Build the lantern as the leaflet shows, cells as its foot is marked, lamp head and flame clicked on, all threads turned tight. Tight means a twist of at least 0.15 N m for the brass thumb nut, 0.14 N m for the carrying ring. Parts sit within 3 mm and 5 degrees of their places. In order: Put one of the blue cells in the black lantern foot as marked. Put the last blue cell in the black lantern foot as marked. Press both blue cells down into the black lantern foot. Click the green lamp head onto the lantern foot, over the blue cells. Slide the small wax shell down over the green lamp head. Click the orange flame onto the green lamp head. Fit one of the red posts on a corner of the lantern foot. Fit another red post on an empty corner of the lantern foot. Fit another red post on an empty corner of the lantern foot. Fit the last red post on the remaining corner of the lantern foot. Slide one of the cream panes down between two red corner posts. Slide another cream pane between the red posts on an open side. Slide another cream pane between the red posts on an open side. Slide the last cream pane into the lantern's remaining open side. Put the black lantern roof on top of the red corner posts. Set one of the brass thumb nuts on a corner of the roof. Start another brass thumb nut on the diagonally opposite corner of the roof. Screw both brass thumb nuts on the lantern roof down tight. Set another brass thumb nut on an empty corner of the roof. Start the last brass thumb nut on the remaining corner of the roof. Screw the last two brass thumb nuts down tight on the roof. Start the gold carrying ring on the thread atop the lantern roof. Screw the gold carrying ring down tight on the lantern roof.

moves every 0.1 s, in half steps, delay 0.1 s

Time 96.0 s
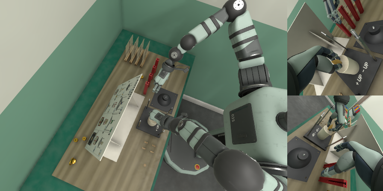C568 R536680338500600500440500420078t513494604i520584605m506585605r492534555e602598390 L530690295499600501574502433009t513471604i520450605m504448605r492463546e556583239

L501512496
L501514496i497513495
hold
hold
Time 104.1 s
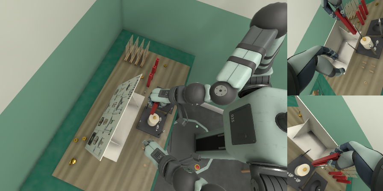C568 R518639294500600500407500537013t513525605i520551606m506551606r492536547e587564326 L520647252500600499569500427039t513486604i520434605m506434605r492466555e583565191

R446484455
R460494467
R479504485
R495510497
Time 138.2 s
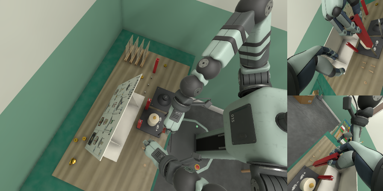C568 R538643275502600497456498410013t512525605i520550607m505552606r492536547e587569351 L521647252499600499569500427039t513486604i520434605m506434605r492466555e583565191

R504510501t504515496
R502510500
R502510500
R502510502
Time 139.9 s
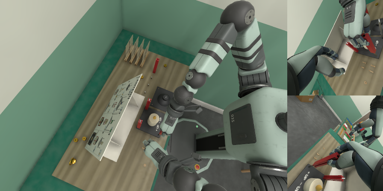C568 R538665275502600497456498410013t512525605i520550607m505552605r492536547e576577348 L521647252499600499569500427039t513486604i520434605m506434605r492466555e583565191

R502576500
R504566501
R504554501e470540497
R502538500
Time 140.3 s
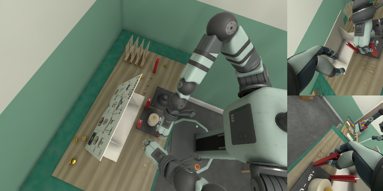C568 R538679275502600497456499410013t512525605i520550607m505551605r492536547e569585346 L521647252499600499569500427039t513486604i520434605m506434605r492466555e583565191

R502524500
R504510501
hold
hold
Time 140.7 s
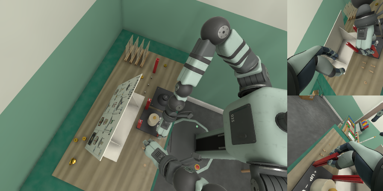C568 R538682275502600497456498410013t512525605i520550607m505551605r492536547e568587346 L521647252499600499569500427039t513486604i520434605m506434605r492466555e583565191

Rt501507498i499495498m500498499
Rt501500500i500499500m500499500
Rt500499500i500501500m500501500
hold
Rt500499500i500501500m500501500
Ri500501500m500502500
Rt501495500i499505500m500505500
Rt501494500i499510499m500508500r500499504
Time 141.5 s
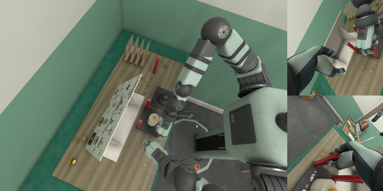C568 R538683275502600497456498410018t512522605i521552607m505554606r492536547e568587346 L521647252499600499569500427039t513486604i520434605m506434605r492466555e583565191

Rt501492500i499511499m500510500r500498505
Rt500494499i500509499m500508500r500498506
Rt500497499m500504499r500499504
Rr500500503
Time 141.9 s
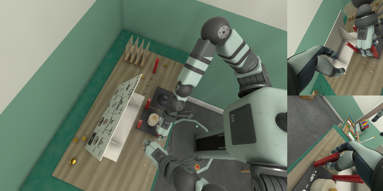C568 R538683275502600497456498410037t513515605i520564606m506564606r492534553e568587346 L521647252499600499569500427039t513486604i520434605m506434605r492466555e583565191

Ri500500499
Ri500499500
Rr500500501
hold
R502492500
R502478500
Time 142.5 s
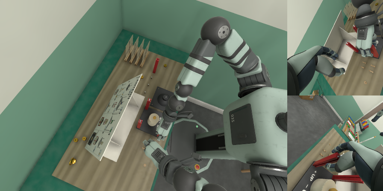C568 R538682275502600497456498410037t513514604i520564606m505564605r492534556e568587346 L521647252499600499569500427039t513486604i520434605m506434605r492466555e583565191

R502460500
R502442500
R502430517500506500500
R501424543502516500500
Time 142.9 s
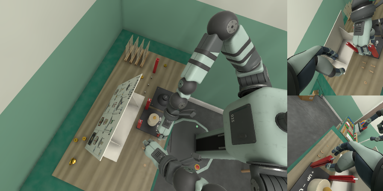C568 R538671276502600497455498411037t513514604i520564606m505564605r492534556e573580348 L521647252499600499569500427039t513486604i520434605m506434605r492466555e583565191

R502440574502528500500
R499472604500538500500
R500500621500546500500
R498510627502548500500e553510575
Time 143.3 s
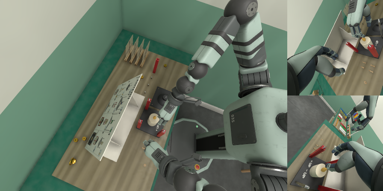C568 R538664295501600497434498425037t513514604i520564606m505564605r492534556e586575361 L521647252499600499569500427039t513486604i520434605m506434605r492466555e583565191

R499512625502548500500
R499510623502548498500
R499510623502550498500
R499510623502550500500
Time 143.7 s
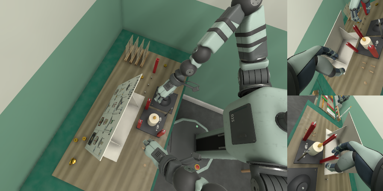C568 R537667321501600497412499453037t513514604i520564606m505564605r492534556e598578375 L521647252499600499569500427039t513486604i520434605m506434605r492466555e583565191

R499510623502548500500
R497510622502548500500
R497510624502548500500
R497510624502548498500e540526531
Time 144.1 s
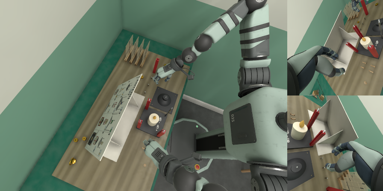C568 R536669347500600497401499486037t513514604i520564606m505564605r492534556e610583384 L521647252499600499569500427039t513486604i520434605m506434605r492466555e583565191

R499510623502548498500e533526526
R499510623502550500500e524520520
R499508616504546501500e515516514
R497508604502542500500
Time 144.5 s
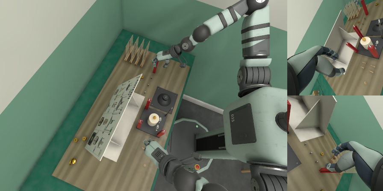C568 R536672372500600498402500520037t513514604i520564606m505564605r492534556e616588389 L521647252499600499569500427039t513486604i520434605m506434605r492466555e583565191

R499516578502532498500
R500530545502520500500
R502534519
R503524505
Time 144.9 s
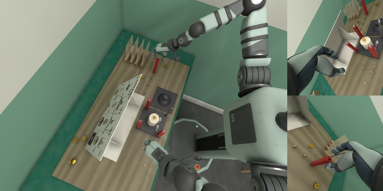C568 R535678384500600498407501536037t513514604i520564606m505564605r492534556e615591391 L521647252499600499569500427039t513486604i520434605m506434605r492466555e583565191

R502512498500500500500
hold
hold
hold
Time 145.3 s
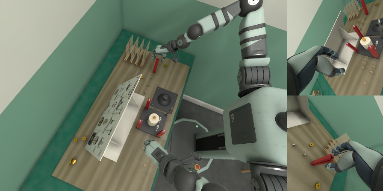C568 R535680384500600498407501536037t513514604i520564606m505564605r492534556e615592391 L521647252499600499569500427039t513486604i520434605m506434605r492466555e583565191

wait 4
R501496496
hold
hold
hold
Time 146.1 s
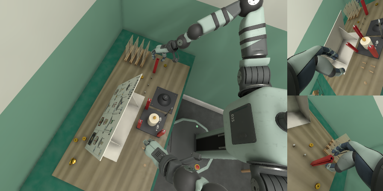C568 R535679383500600498407501536037t513514604i520564606m505564605r492534556e614591391 L521647252499600499569500427039t513486604i520434605m506434605r492466555e583565191

R502510498t500503500i500496500m500497501
R502524498t500505500i500494500m500496501
R500530498i500494500m500496500
R500528498t500504500i500494500m500494500
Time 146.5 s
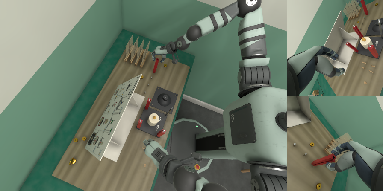C568 R535683383500600498407501536029t513518604i520559606m505561606r492534556e613593391 L521647252499600499569500427039t513486604i520434605m506434605r492466555e583565191

R502522498t500504500i500494500m500494500
R502516498t500504500i500494500m500495500
Rt500504500i500494500m500494500
Rt500504500i500494500m500494500
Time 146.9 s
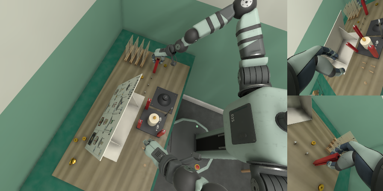C568 R535687384500600498407501536018t513522604i520552606m505554605r492534556e611595392 L521647252499600499569500427039t513486604i520434605m506434605r492466555e583565191

R502498498t500504500i500493500m500495500
Rt500499500i500499499m500494500
Rt500504499i499496498m500498499
Rt501509498i499495498m500497498r500500498
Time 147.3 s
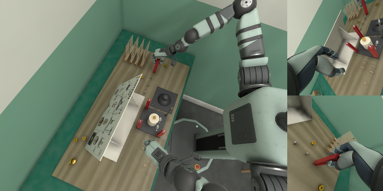C568 R535687384500600498407501536015t513522605i520550606m506550606r492534556e611595392 L521647252499600499569500427039t513486604i520434605m506434605r492466555e583565191

Rt501514496i499493498m499497497
Rm499496498r500500497
Ri498492497m499495498
Rm500495498r500500498
R502496498r500500498
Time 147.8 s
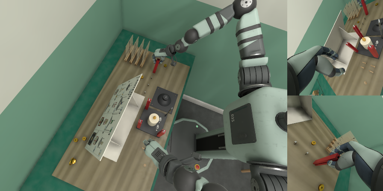C568 R535687384500600498407501536013t512524604i520549606m505550605r492534552e611595392 L521647252499600499569500427039t513486604i520434605m506434605r492466555e583565191

R502484498r500500498
R502468498
R503448497502498500500r500500498e518480494
R504434493502494500500e526476494
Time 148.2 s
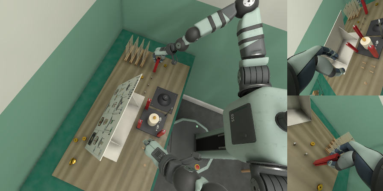C568 R535682383500600499407500536013t512524604i520549606m505550605r492534550e614593391 L521647252499600499569500427039t513486604i520434605m506434605r492466555e583565191

R505428477500476500500
R509432461500458500500r500501498
R511444449500446500500e541526517
R513454443500440500500e537570537
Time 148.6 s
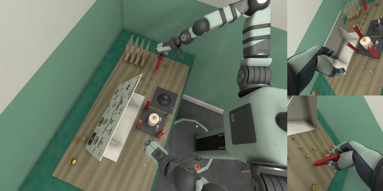C568 R536668376500600499401500511013t512524604i520549606m505550605r492535548e622592392 L521647252499600499569500427039t513486604i520434605m506434605r492466555e583565191

R513458443500438500500e520568531
R512458445500438498500r500501499e504542517
R513456443500440498500e492522508
R513456441500440500500e485510503
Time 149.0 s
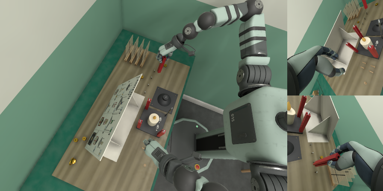C568 R539660365500600499406500466013t512524604i520549606m505550605r492536547e625603397 L521647252499600499569500427039t513486604i520434605m506434605r492466555e583565191

R513456443500438500500e478500499
R513458443500438500500e469490493
R513458443500440500500e468476489
R513458443500440500500
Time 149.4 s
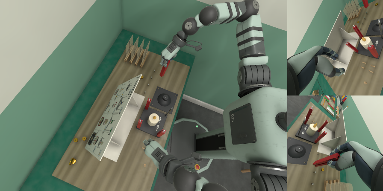C568 R541651354500600500429500429013t512524604i520549606m505550605r492536547e620601396 L521647252499600499569500427039t513486604i520434605m506434605r492466555e583565191

R513458443500438500500
R513462441500438500500
R513468441498440500500
R513478443498440500500
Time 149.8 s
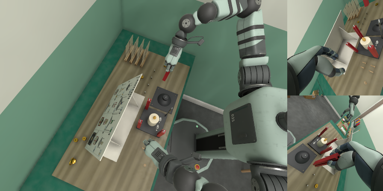C568 R543643342500600500466500406013t512524604i520549606m505550605r492536547e613591391 L521647252499600499569500427039t513486604i520434605m506434605r492466555e583565191

R512486445500440500500
R512490445500440500500
R513490443500440500500
R513492443500440500500
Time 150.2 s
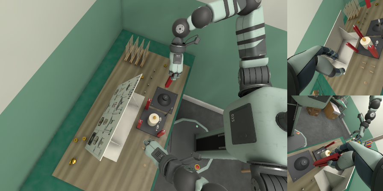C568 R545641331500600500510500400013t512524604i520549606m505550605r492536547e603584382 L521647252499600499569500427039t513486604i520434605m506434605r492466555e583565191

R513492443500440500500
R512492445500440500500
R512490445500440500500
R512490445500440500500
